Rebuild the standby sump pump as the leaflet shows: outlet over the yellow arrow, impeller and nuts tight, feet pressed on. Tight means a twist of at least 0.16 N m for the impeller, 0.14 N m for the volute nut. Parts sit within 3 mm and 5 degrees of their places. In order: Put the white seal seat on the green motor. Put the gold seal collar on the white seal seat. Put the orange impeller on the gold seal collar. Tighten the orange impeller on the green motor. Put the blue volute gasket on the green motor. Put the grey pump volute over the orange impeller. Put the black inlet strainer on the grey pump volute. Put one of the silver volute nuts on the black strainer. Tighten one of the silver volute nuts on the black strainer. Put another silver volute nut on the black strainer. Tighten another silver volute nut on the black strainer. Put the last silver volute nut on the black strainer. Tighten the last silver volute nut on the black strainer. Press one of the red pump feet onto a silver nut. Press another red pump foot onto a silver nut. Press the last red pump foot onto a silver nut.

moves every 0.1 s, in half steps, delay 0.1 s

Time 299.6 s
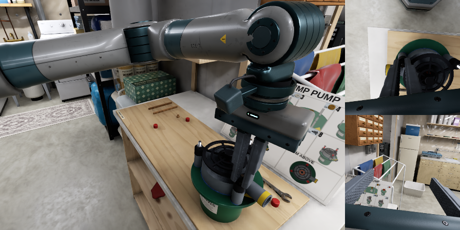C530 R562490259574507567567503426128e521543154 L534576310500600501440499580012e481520375

L498498499498556499500
L498498499500544500500
L498498499500534500500
L498498499500524500500
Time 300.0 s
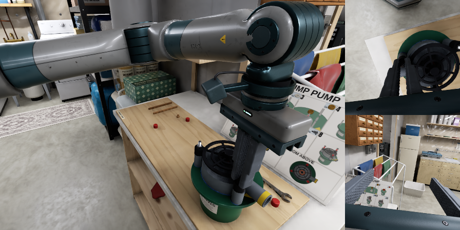C530 R562490259574507567567503426128e521543154 L534576310500600501463499593012e481520375

hold
hold
hold
hold
L499498498499514498500
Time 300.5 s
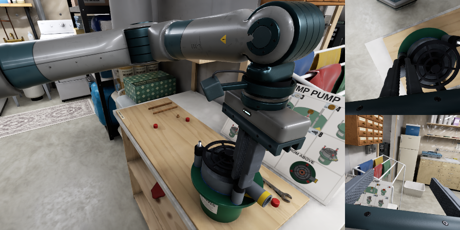C530 R562490259574507567567503426128e521543154 L534576310500600501468499595012e481520375

L499498498499524498500
L498498499501536498500
L498498499500542500500
L498498499500540500500
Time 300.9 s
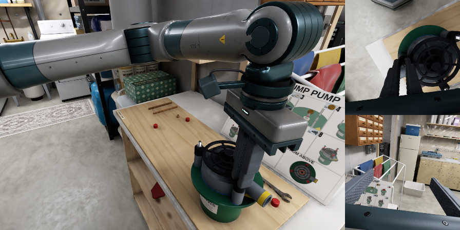C530 R562490260574507567567503426128e521543154 L534576310500600501481499598012e481520375

L498498499500534500500
L498498499500524500500
hold
hold
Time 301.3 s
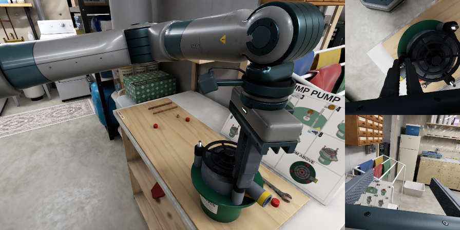C530 R562490259574507567567503426128e521543154 L534576310500600501495499600012e481520375

hold
hold
L498498499501502498511
L498494499500500500500
L496476499
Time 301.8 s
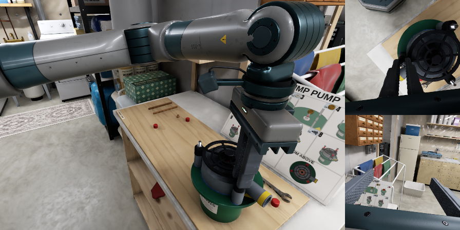C530 R562490259574507567567503426128e521543154 L534576310500600501495499600023e481520375

L496452501500496500500e497464495
L488430507499484502500e492438498
L478420519499468504500e485432508
L460430539498454508500e472436532
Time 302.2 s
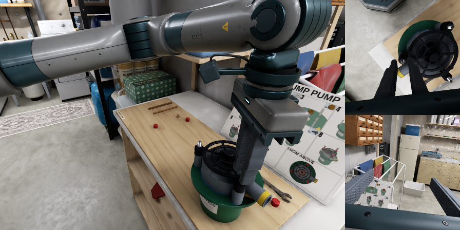C530 R562490259574507567567503426128e521543154 L534568310499600501490499600023e480512375

L444448559495444509515e459442557
L430474580495430511500e443460586
L423496597492418512500e431482605
L421516605490406514500
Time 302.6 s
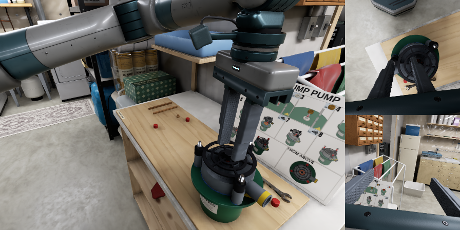C530 R562490259574507567567503426128e521543154 L525560320495600498458500591038e472504388

L427530606488400513500
L434538604486398513500
L441542600485398510500
L446542597483398510500
